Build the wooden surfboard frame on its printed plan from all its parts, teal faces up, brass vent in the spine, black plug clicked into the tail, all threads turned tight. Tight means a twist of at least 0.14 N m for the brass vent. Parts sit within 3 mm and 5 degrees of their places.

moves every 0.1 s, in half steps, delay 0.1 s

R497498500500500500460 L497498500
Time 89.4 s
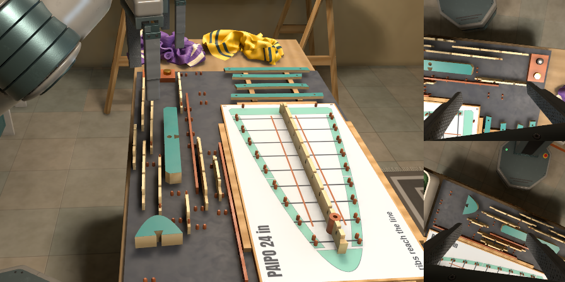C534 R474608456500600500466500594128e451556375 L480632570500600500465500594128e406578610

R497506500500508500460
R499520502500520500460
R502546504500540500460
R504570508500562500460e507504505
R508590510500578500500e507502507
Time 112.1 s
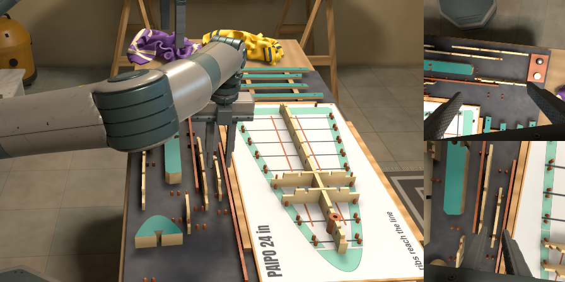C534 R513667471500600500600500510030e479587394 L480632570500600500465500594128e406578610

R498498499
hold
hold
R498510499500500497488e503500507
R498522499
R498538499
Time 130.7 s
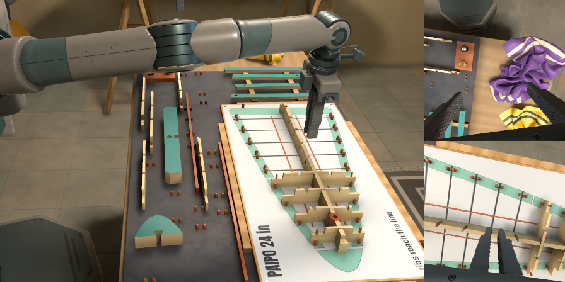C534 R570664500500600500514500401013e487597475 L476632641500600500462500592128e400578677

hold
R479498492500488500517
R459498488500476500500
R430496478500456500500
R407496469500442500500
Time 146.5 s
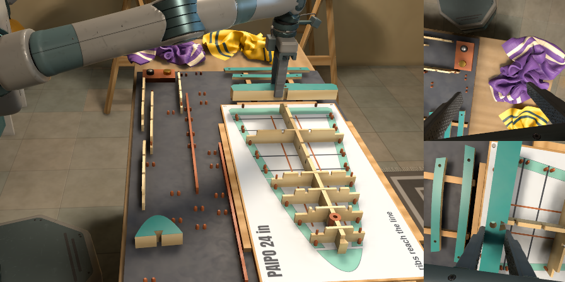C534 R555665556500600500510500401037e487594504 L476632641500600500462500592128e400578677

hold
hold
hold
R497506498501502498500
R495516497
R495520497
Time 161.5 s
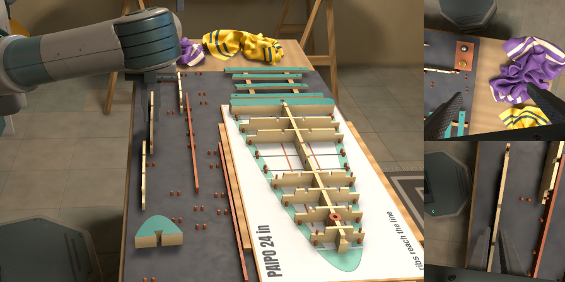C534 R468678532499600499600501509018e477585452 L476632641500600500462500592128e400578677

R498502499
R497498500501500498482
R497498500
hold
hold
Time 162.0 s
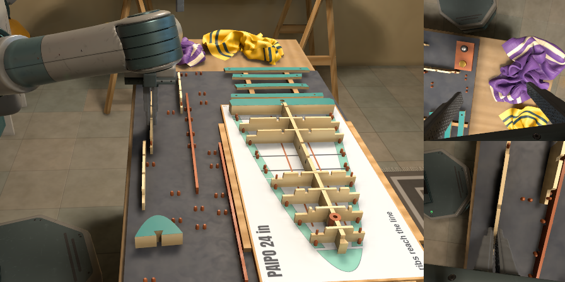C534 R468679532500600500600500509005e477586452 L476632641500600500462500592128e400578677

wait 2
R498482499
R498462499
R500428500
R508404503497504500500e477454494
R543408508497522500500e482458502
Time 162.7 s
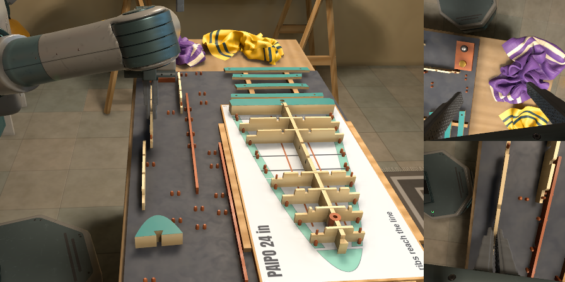C534 R469672532500600500600500509005e476584451 L476632641500600500462500592128e400578677

R583428514497542500500e492470511
R619460518500562500500e504488522
R640482520501570498500e513498534
R647494520500576497500
R647498520500576497500
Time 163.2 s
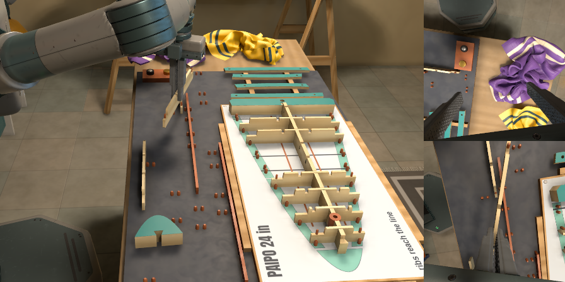C534 R489661536498600499597502474005e474578453 L476632641500600500462500592128e400578677

R647498520500578497500
R649500521501578496500e527510570
R649500521501578496500
R649500521499578494500
R649500521498576496500
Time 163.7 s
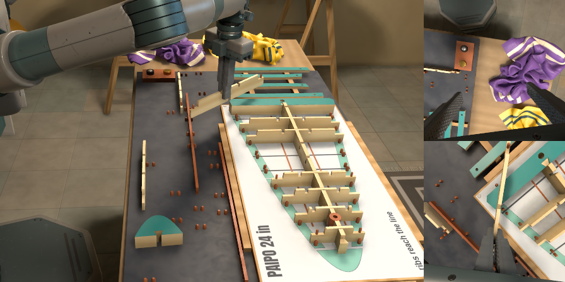C534 R520661540498600500568501426005e479580465 L476632641500600500462500592128e400578677

R649500521498576496500
R640502520500572497500
R628504519501566496500
R597512515499552494500e523558599
R565518509498536496500e516554575
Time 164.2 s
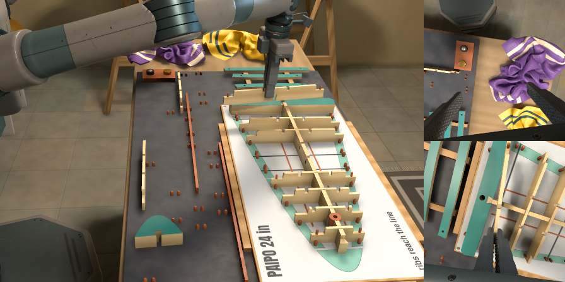C534 R550661544498600501522501402005e485587486 L476632641500600500462500592128e400578677

R534518504498520496500
hold
hold
hold
hold
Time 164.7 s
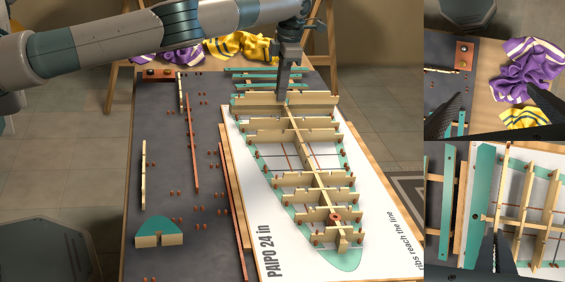C534 R556664545500600500510500400005e487593494 L476632641500600500462500592128e400578677

R498510499
R498520499
R497532498
R497538498501500498500
R496536499
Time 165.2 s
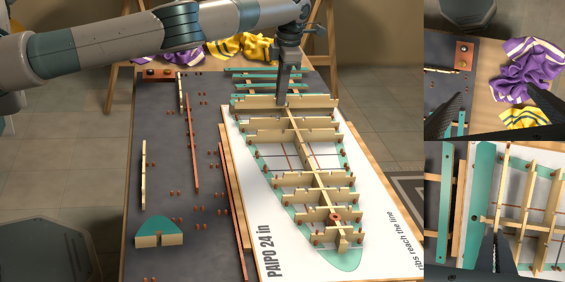C534 R557668545500600500510500401005e488595494 L476632641500600500462500592128e400578677

R496532499
R497528500
R497528498
R497522498
R498514499500500500510
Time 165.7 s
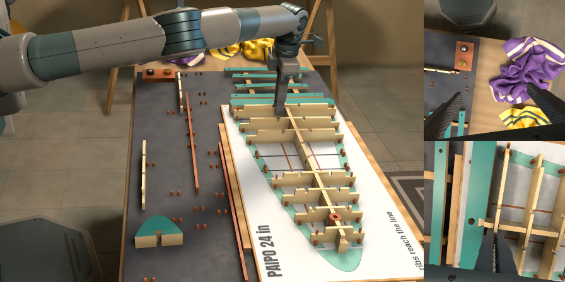C534 R556675545500600500510500401005e489598493 L476632641500600500462500592128e400578677

R498506499500500500508
hold
hold
hold
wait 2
R497482500
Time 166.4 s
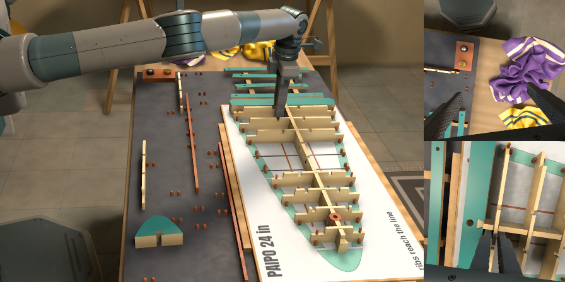C534 R556676545500600500510500400013e489599493 L476632641500600500462500592128e400578677

R494464501500498500500
R484438506500492500500
R466424513500480500500
R432436528500458500500
R398460541500436500500
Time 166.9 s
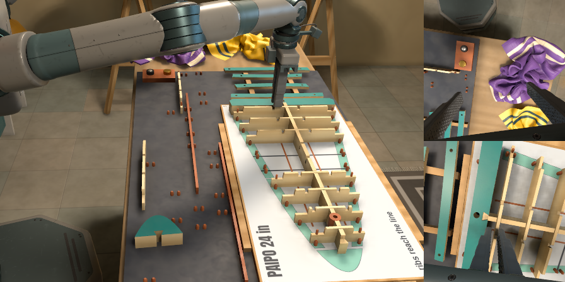C534 R554667547500600500516500401013e488595492 L476632641500600500462500592128e400578677

R374484551500422500500
R364494554499416502517e488472472
R362496557499414502500e490476486
R360498556500414503500e493482495
R360498556500414503500e495486504
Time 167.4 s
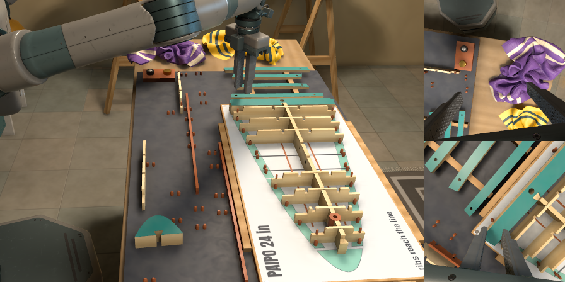C534 R528664557501600500567499425030e485586484 L476632641500600500462500592128e400578677

R360498556500414503500
R362498557500414503500
R364500558500416503500
R370504553500420503500
R382510546500428503500
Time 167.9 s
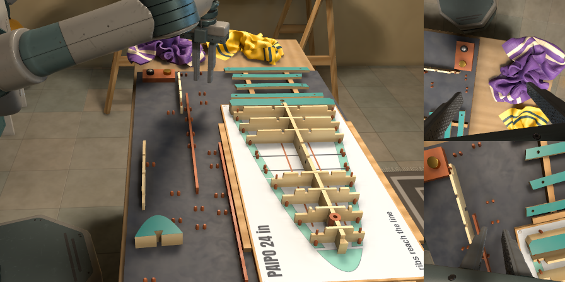C534 R500664569501600500598499478030e484583486 L476632641500600500462500592128e400578677

R411518536500446503500
R442524523500464503500
R470518511
R486510502
R494502498500498500500
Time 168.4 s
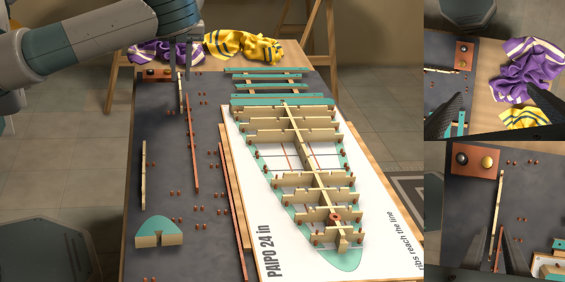C534 R486667575500600500600500510030e484584491 L476632641500600500462500592128e400578677

R497500498
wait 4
R500498497
hold
hold
R500512497500500500488e502504504
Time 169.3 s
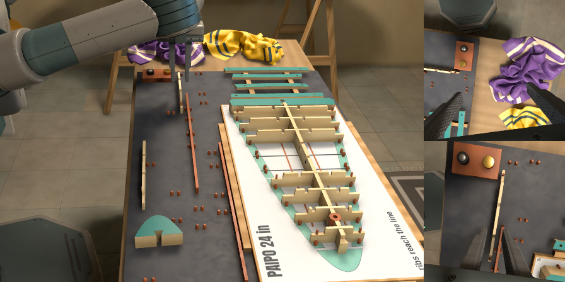C534 R485668575500600500599500510030e484584491 L476632641500600500462500592128e400578677

R500524497
R500538497
R500544497
R500544497
R498538499
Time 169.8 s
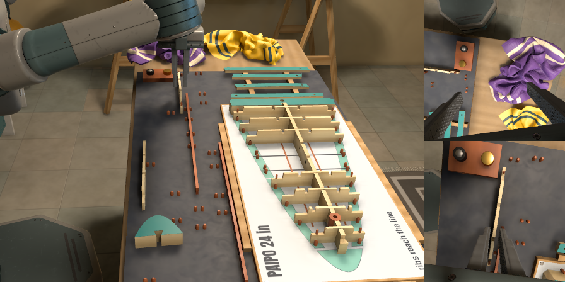C534 R486673575500600500599500510018e485586492 L476632641500600500462500592128e400578677

R498524499
hold
hold
R498498499501500498482
hold
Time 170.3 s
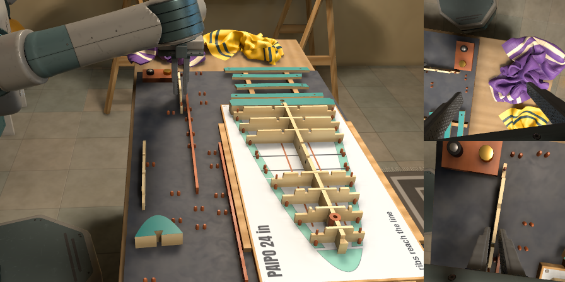C534 R486678575500600500599500510018e486589493 L476632641500600500462500592128e400578677

hold
R498498499500500500500
hold
hold
R498482499
R498460499
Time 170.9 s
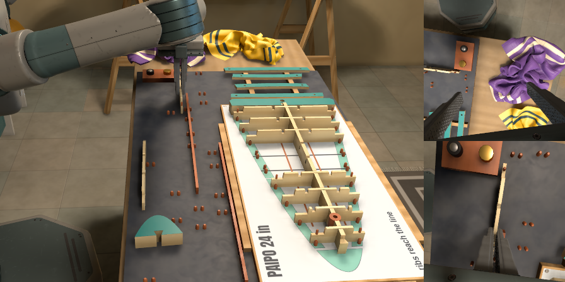C534 R486678575500600500599500510005e486589492 L476632641500600500462500592128e400578677

R501424498
R507402490500504500500e483454486
R532408461500518500500e483458461
R558432428500536500500e486472434
R583464399500550500500e490494413
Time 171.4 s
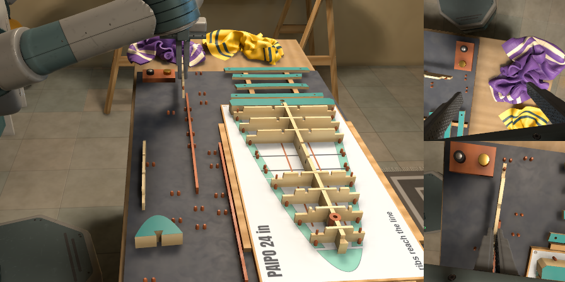C534 R489663572500600500600500505005e484582489 L476632641500600500462500592128e400578677

R595484386500556500500e492508407
R598494381500558500500e493514409
R597498380500560500500e491516415
R597498380498560499500e490516424
R598498381498560499500e490518434
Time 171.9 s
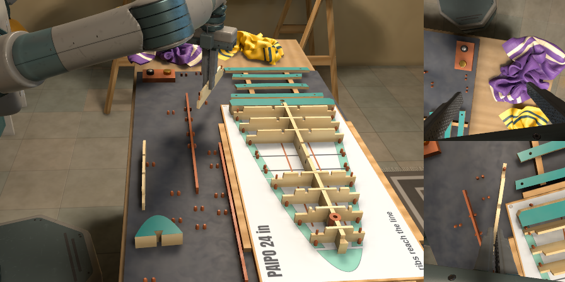C534 R509660548500600501593501464005e481582470 L476632641500600500462500592128e400578677

R598498381498560499500e490518441
R598498381498558499500e491518450
R598498381498558499500e493518458
R597498383498558499500e495516469
R597498383498560499500
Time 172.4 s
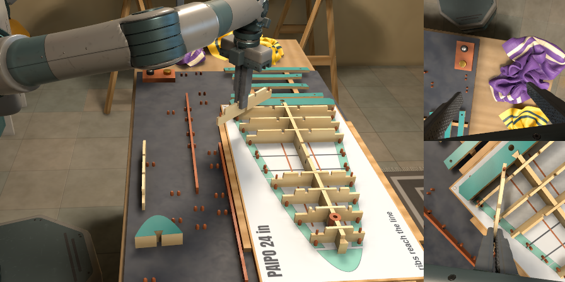C534 R530660524499600501570501429005e479586456 L476632641500600500462500592128e400578677

R597498383498560499500
R597498383498560499500
R596498384500558497500
R592500386498556496500
R585502396497552498500
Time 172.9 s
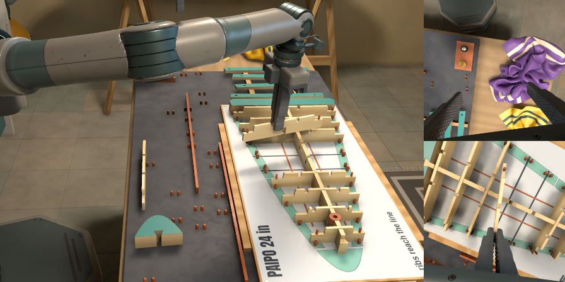C534 R551660499499600501533501406005e479590452 L476632641500600500462500592128e400578677

R565508421497540498500
R543516449498528499500
R522514476
hold
hold
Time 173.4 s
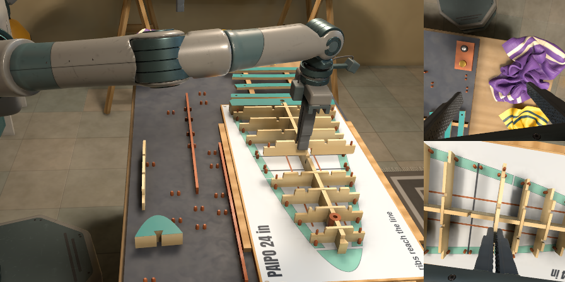C534 R562663485499600500510501401005e482595455 L476632640500600500462500592128e400578677

R497498500
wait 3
R496496502
R494496505
hold
R495496504
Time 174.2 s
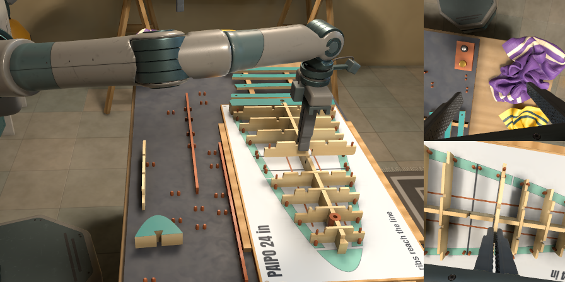C534 R562663485500600500510500401005e482595455 L476632640500600500462500592128e400578677

hold
hold
R496506502
R496518502498502499500
R496530499
R496538499
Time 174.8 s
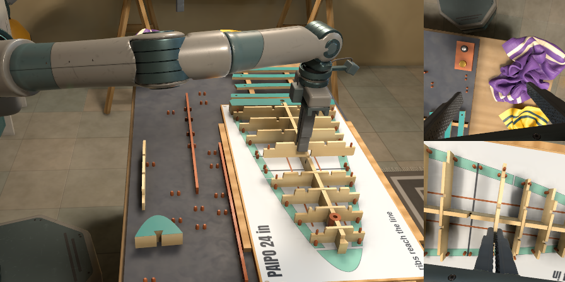C534 R562665486500600500510500400005e482596455 L476632641500600500462500592128e400578677

R497534500
R497530500
R497526500e504510508
R497528500
R496522502
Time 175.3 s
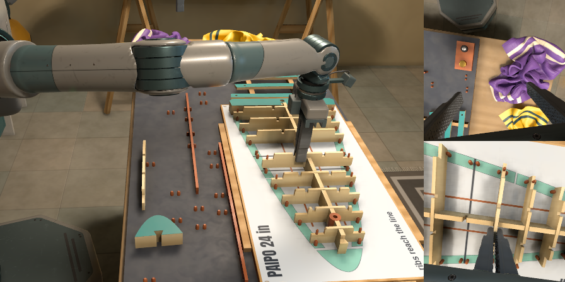C534 R562672485500600500509500400005e482599454 L476632640500600500462500592128e400578677

R496512502500500500510
R497504500500500500508
hold
hold
hold
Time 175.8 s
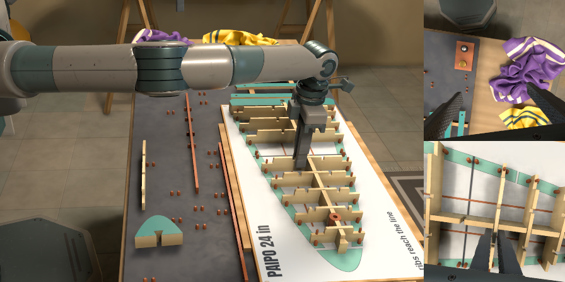C534 R562675485500600500509500400013e482600454 L476632640500600500462500592128e400578677

hold
R496482502
R493464503501498498500
R476440500501488498500
R452430495500476500500
R415442489500460500500
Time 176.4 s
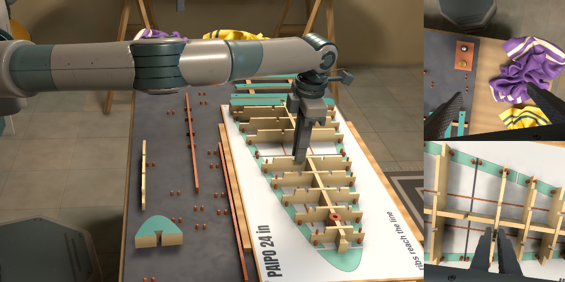C534 R560669486500600500513500401013e481597453 L476632641500600500462500592128e400578677

R385466486500446500500
R363486482499436502500
R352496481499430502517e432504391
R349498482500428503500e430512397
R346498482500426503500e430518405
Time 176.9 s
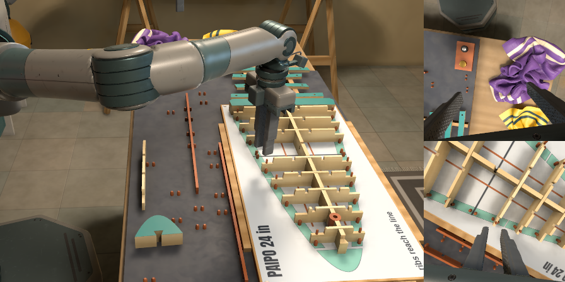C534 R536664482501600499551499414030e469593432 L476632640500600500462500592128e400578677

R346498482500426503500
R347498481500426503500
R349498482500428503500
R347498481499428504500
R349498482499428504500
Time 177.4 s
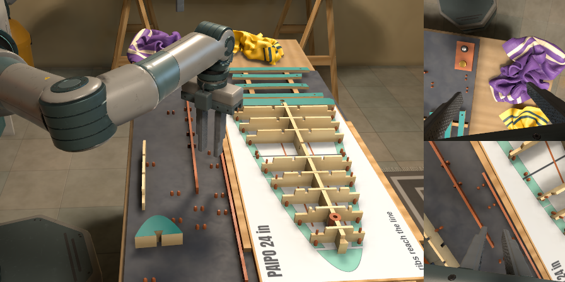C534 R505664478502600500588499452030e454600412 L476632640500600500462500592128e400578677

R349498482499428504500
R356502482500430503500
R367508485500436503500
R396516488499450504500
R430522492498468503500
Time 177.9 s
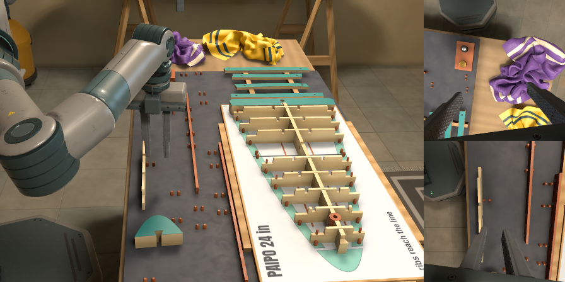C534 R476664474502600501600498500030e440612400 L476632640500600500462500592128e400578677

R463518496498484503500
hold
R493502500
hold
hold
hold
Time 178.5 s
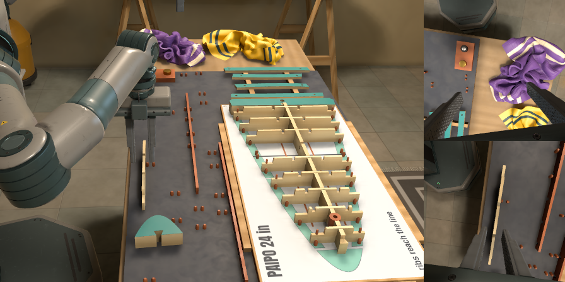C534 R469667474500600500599500510030e436616397 L476632640500600500462500592128e400578677

hold
hold
R499500502
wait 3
R500510500501498498488
R500526500
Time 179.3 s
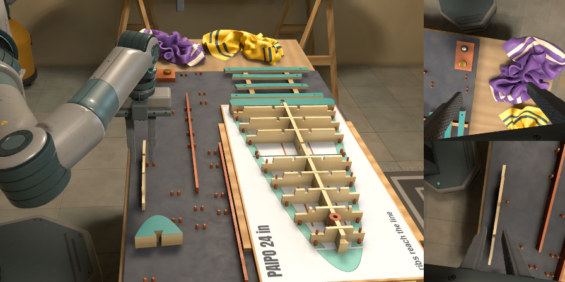C534 R470668474500600500599500510030e436616397 L476632640500600500462500592128e400578677

R500540500
R497548500
R497548500
R497542500
R497526500
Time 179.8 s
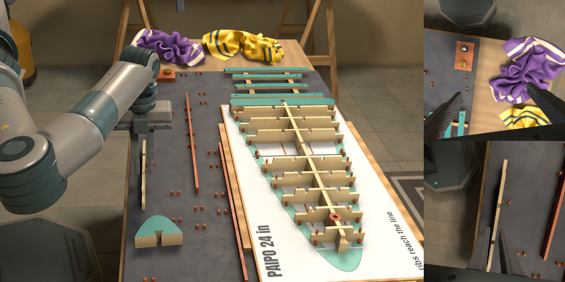C534 R470677473500600500599500511018e435618397 L476632640500600500462500592128e400578677

hold
hold
R499498502500500500482
hold
hold
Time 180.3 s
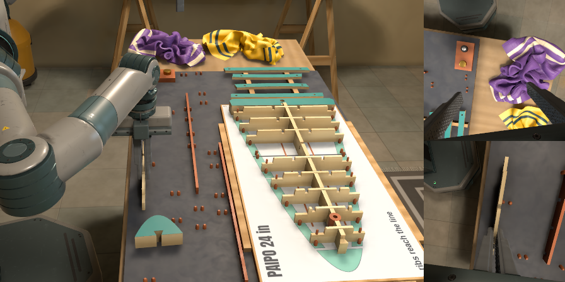C534 R470679473500600500599500511005e435619396 L476632640500600500462500592128e400578677

R497498500
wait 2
R497480500
R499460502
R500422503500502500500
R511400505500506500500e518456515
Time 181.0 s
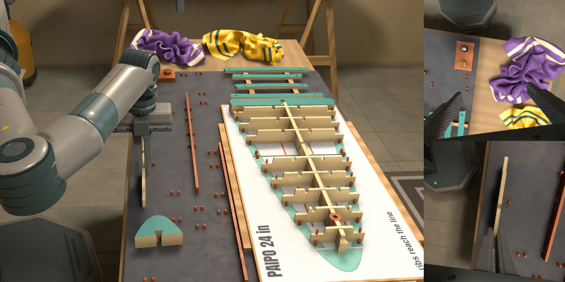C534 R470676473500600500599500511005e435619396 L476632640500600500462500592128e400578677

R549406517500526500500
R593430528500546500500
R629458539500564500500
R643484544500572500500
R649496546500576497500e581434579
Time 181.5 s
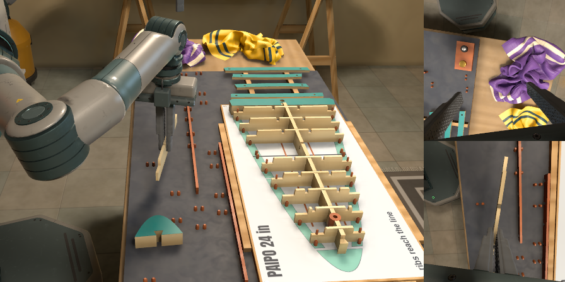C534 R486661478499600500599501484005e444607403 L476632641500600500462500592128e400578677

R649498546500576497500e581438586
R650498547498576496500e581444594
R651500545500576497500e581456601
R651500545499576494500e581466608
R651500545501578496500e578472616
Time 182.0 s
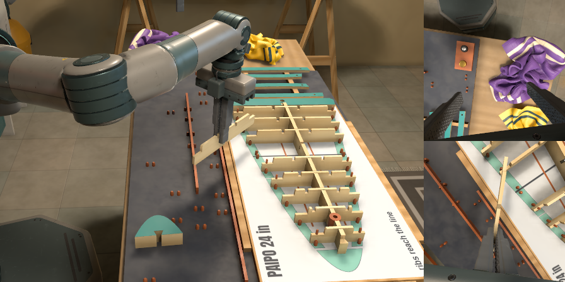C534 R517661487498600500576502435005e461594421 L476632641500600500462500592128e400578677

R650500547499578494500e578480626
R649500546498576496500e577490637
R644500545498574496500e575504643
R633504540500568497500e569512646
R603512531500552497500e554524621
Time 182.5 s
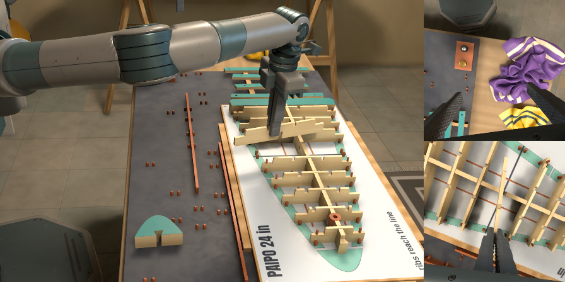C534 R549661497499600500530501405005e476590447 L476632641500600500462500592128e400578677

R568520521498536496500
R535518510
hold
R501504498
R497500500501500498500
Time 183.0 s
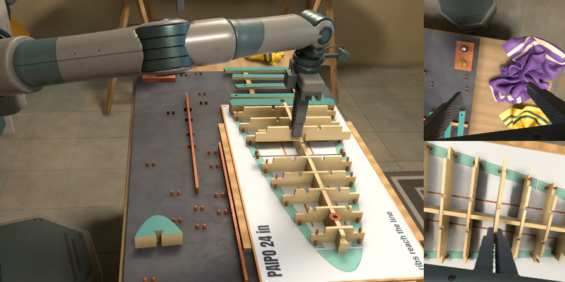C534 R561664500500600500510500401005e483593463 L476632641500600500462500592128e400578677

hold
hold
hold
R497508500
R496520499500502500500
R496532499
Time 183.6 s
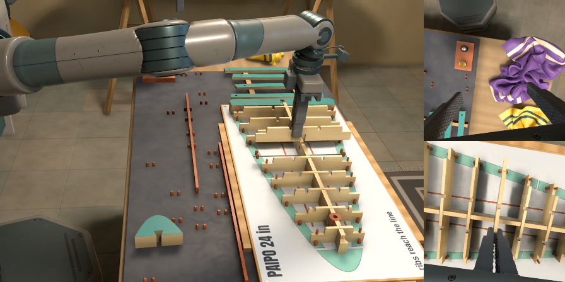C534 R561664500500600500510500401005e483593462 L476632641500600500462500592128e400578677

R497538500
R497536500
R497530500
R497528500
R497528500
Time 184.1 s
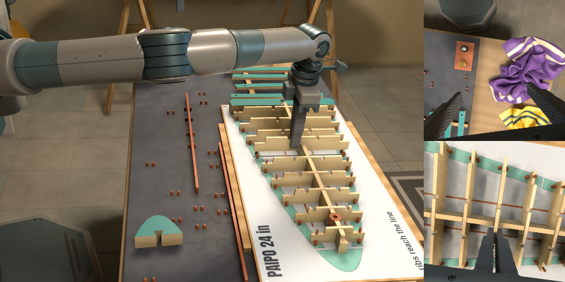C534 R561672500500600500509500400005e484597462 L476632641500600500462500592128e400578677

R496522499
R497512500500500500510
R497504500500500500508
hold
hold
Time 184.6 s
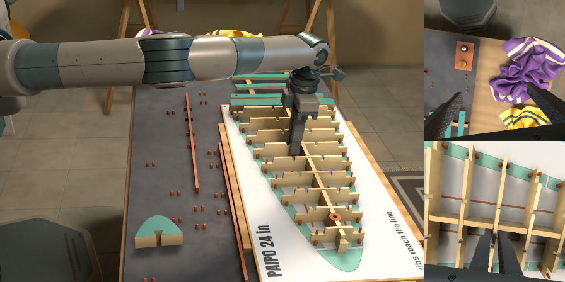C534 R561676500500600500510500400013e485599461 L476632641500600500462500592128e400578677

hold
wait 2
R497484500
R497472500
R497450500
R497438500
